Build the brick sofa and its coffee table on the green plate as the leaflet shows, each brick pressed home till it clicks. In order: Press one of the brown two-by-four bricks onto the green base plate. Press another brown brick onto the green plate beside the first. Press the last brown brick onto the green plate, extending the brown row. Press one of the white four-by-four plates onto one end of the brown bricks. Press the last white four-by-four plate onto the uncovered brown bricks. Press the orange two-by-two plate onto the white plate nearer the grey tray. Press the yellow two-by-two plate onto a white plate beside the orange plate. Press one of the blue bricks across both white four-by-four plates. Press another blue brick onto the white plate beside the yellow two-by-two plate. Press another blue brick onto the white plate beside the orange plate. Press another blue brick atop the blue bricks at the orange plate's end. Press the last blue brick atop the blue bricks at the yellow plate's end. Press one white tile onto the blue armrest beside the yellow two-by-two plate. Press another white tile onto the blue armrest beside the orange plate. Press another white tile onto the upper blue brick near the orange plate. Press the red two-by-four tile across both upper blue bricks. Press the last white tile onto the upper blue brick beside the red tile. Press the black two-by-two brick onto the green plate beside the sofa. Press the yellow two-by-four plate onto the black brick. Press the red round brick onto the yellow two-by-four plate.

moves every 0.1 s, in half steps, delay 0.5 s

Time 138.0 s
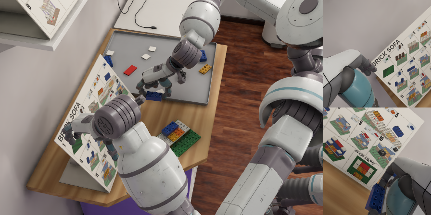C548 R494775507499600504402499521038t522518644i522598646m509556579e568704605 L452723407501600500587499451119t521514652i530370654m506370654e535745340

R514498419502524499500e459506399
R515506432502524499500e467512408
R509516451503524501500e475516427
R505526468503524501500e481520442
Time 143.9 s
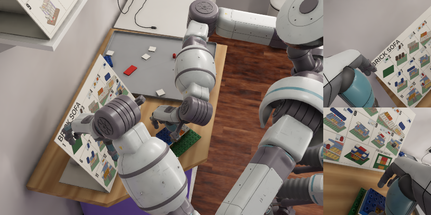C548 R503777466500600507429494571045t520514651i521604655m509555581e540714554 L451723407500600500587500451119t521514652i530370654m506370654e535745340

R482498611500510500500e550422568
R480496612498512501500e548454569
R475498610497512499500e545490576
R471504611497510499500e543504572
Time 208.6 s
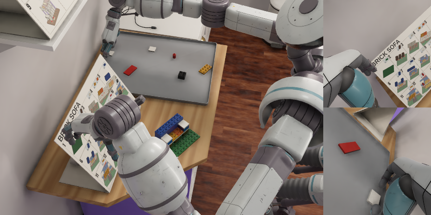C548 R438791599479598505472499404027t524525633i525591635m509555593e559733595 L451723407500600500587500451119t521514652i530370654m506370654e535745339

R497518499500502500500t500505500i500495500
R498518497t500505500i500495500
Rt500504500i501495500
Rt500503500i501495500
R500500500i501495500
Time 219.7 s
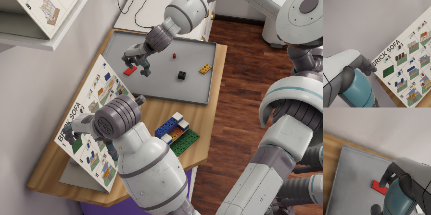C548 R473783557503600502421501561028t524525633i524591635m509554593e577702613 L451722407500600500587500451119t521514652i530370654m506370654e535745340

R496516505
R498510501
hold
hold
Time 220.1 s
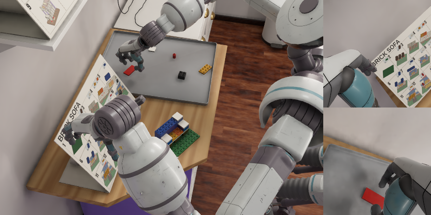C548 R466788569501600500419501559028t524525633i524591635m509554593e579707617 L451723407500600500587500451119t521514652i530370654m506370654e535745340

hold
R500512500t500503500i501496499
R498520501498498501500t500505500i501495500
R498520501i501495500
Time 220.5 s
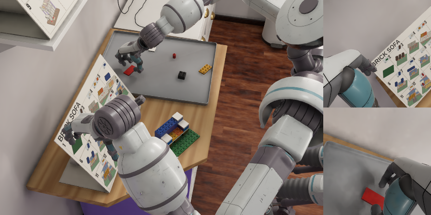C548 R465791569501600500419501558028t524525633i524591635m509554593e580710617 L451722407500600500587500451119t521514652i530370654m506370654e535745340

Rt500504500i500495500
R500502500i500495500
Rt500502500i500495500
Rt500502500i501495500
Rt500503500i501495500
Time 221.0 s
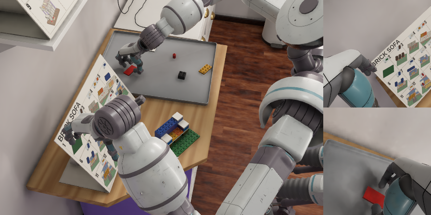C548 R465794569500600500418500558024t524527633i525588635m509554593e579711617 L451722407500600500587500451119t521514652i530370654m506370654e535745340

Rt500504500i501495500
Rt500499500i499500500
Rt500501499i500498499m500500499
Rt500504498i500496498m500500496
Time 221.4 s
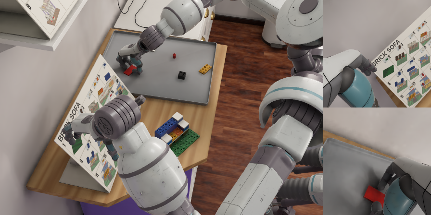C548 R465795570500600499418500558017t524531633i526582635m509554593e580712618 L451722407500600500587500451119t521514652i530370654m506370654e535745340

R500496500t500505498i501495498
R500490500m500500496
R500480500m500500496
R500472500m500500496
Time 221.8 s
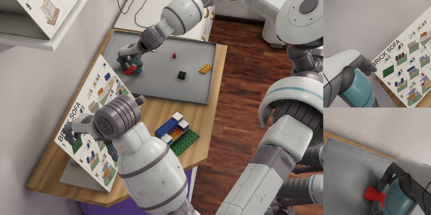C548 R465795570500600499418500558014t524532633i526579636m509554593e580712618 L451722407500600500587500451119t521514652i530370654m506370654e535745340

R500468500m500500496e501476497
R500470500
R499474498m500500496
R500482500
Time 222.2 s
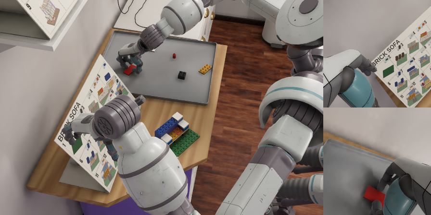C548 R465793570500600499418500558013t524533633i526579636m509555588e580712618 L451723407500600500587500451119t521514652i530370654m506370654e535745340

R500492500m500500496
hold
Rm500501498
hold
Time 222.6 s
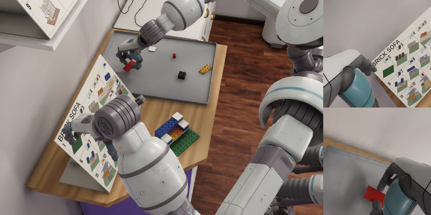C548 R465787570500600499418500558013t524534634i526580636m509555584e580708618 L451722407500600500587500451119t521514652i530370654m506370654e535745340

hold
R503496494
R507494487
R512492473501502502500
R519492460501504502500
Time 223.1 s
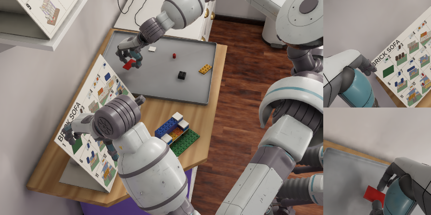C548 R465785569500600499418500558013t524534634i526580636m509555579e581707618 L451723407500600500587500451119t521514652i530370654m506370654e535745340

R526488444e488484486
R532484434498502501500e487482485
R535478423498504501500e482484480
R539474414e476480474
R542470407500504500500e474474471
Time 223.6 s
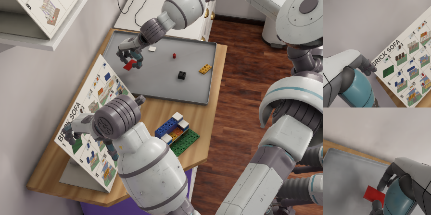C548 R466784567500600500419500558013t524534634i526580636m509556579e580706617 L451722407500600500587500451119t521514652i530370654m506370654e535745340

R544468407e471476466
R543464405500502500500e468476460
R545470404497504499500e468478459
R544476402e464478452
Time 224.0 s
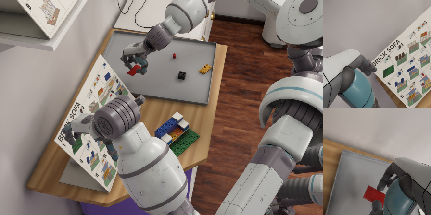C548 R472781553498600499420499560013t524534634i526580636m509556579e578703615 L451722407500600500587500451119t521514652i530370654m506370654e535745340

R544480402499502498500e462482448
R547490400500504500500e458486441
R547496400e456492438
R545498401500504500500e456492433
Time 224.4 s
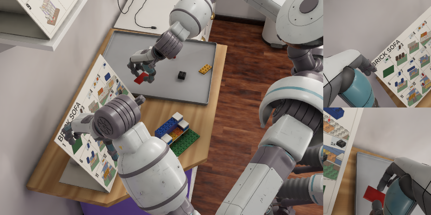C548 R481775534497600499421498562013t525534633i526580636m509556579e572698608 L451722407500600500587500451119t521514652i530370654m506370654e535745340

R544500402e456500433
R540502408498502501500e460500433
R538502417498502501500e464498433
R535506428500504500500e468502440
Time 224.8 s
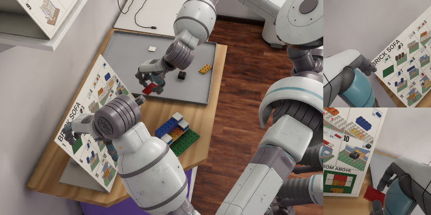C548 R490771513496600498423499564013t525534633i526580636m509556579e565695598 L451723407501600500587499451119t521514652i530370654m506370654e535745339

R530504435500504500500
R523510448e473534460
R519514460498502501500e477552476
R513518474498504501500e482548480
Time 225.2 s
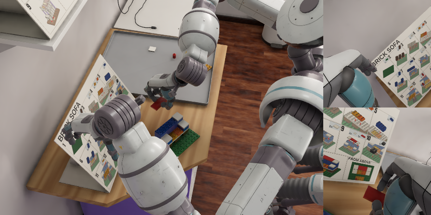C548 R499771493495600497425498566013t525534633i526580636m509556579e555694584 L451722407500600500587500451119t521514652i530370654m506370654e535745340

R507520484e488526484
R503514494500502500500
R501510497
hold
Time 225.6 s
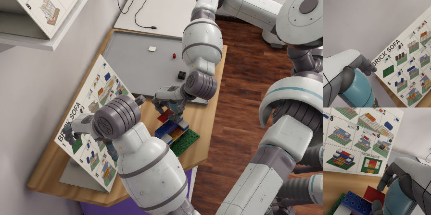C548 R505772479495600498426498567013t525534633i526580636m509556579e549696572 L451722407501600500587500451119t521514652i530370654m506370654e535745340

R500504500
hold
hold
hold
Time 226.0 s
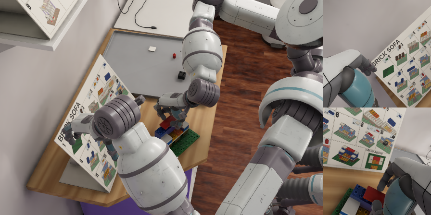C548 R507775475494600497428498569013t525534633i526580636m509556579e547703569 L451723407501600500587499451119t521514652i530370654m506370654e535745339

R502500503494502501500
R503500505489502501500
R504502507491500500500
R502502503496500500500
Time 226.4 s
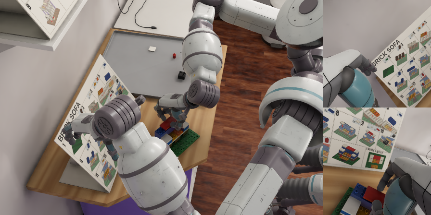C548 R507776475494600497428498569013t525534633i526580636m509556579e546703569 L451722407500600500587500451119t521514652i530370654m506370654e535745339

R500504500
R500504500
R501504502
hold
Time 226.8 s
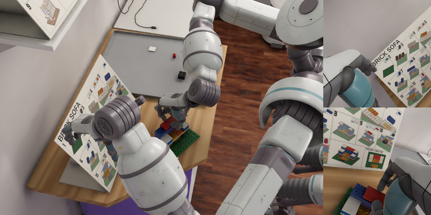C548 R507776476493600493428500570013t525534633i526580636m509556579e547705571 L451723407500600500587500451119t521514652i530370654m506370654e535745340

R503502501
R503502501
hold
hold
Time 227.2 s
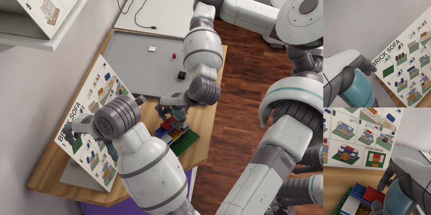C548 R508777476493599491428501570013t525534633i526580636m509556579e548706573 L451723407500600500587500451119t521514652i530370654m506370654e535745339

R500506500t500507497i502490495m500500501
R500514500t501514494i503484492
R500520500t501516493i503482491
R500526500
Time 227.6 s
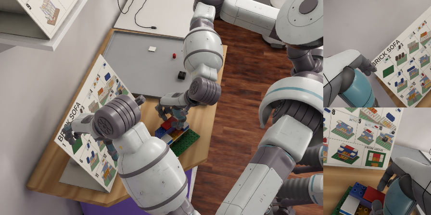C548 R508777476493599491428501570013t525534633i526580636m509556579e548706573 L451723407500600500587500451119t521514652i530370654m506370654e535745340

R500530500m500500499
R500528500i503483492e497528504
Re497530504
hold
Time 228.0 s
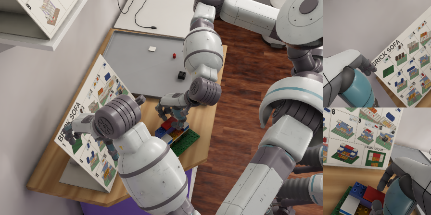C548 R508778476493599491428501570013t525534633i527580635m509556580e548707573 L452722407500600500587500451119t521514652i530370654m506370654e535745340

hold
hold
R498512501t501512496i502487495
R498502501t500504499i500496499
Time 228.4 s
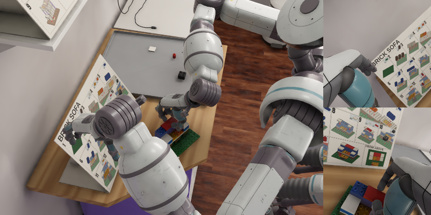C548 R508779476493599491428501570013t525534633i526580635m509556579e547709574 L452722407500600500587500451119t521514652i530370654m506370654e535745340

R498496501t500499500i500501501
R498492501
R500484504t500498500i500502500e504476503
R499476510t500498500e508458507
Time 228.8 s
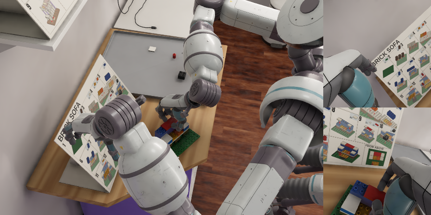C548 R508780476493599491428501570013t525534632i526579634m509556579e547710574 L452722407500600500587500451119t521514652i530370654m506370654e535745340

R497472527500496500500t500496501i499504500e519442521 Le500500500
R493474545502494499500t500493501i499508500m500499506e527454540
R489480566502492499500t500493500i499509500m500498509e537472562
R486488581502490499500m500499511e544490578
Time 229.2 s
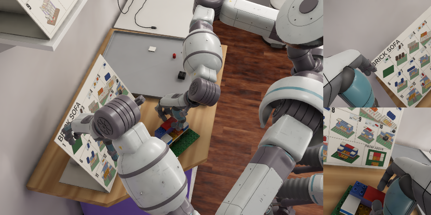C548 R508778476494599491428502570014t525533633i526581635m509556579e547710574 L451723407501600500587500451119t521514652i530370654m506370654e535745340

R485494596502490499500e554492587
R486498602502490499500m500501505e561496592
R484498606502490499500e566502593
R485502607502488499500m500500502e570520591
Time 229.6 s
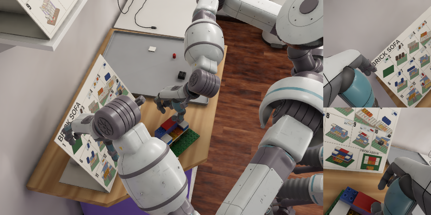C548 R507773483494599492426501568022t525528634i525587635m509555582e551700578 L452722407500600500587500451119t521514652i530370654m506370654e535745340

R482502611502488499500e575528593
R482504611502490499500e576524581
R484506610502490499500e580512577
R483506608500490500500e577508564
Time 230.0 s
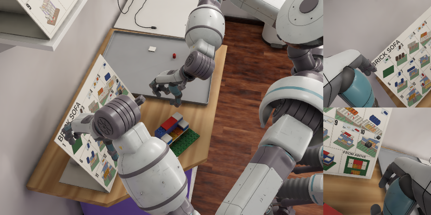C548 R504772503495600493421501562028t525524633i525591635m509554591e562698595 L451722407500600500587500451119t521514652i530370654m506370654e535745340

R486520609502490499500e576518561
R483520608502490499500e574514555
R483522608503490501500e574514550
R485522607503490501500
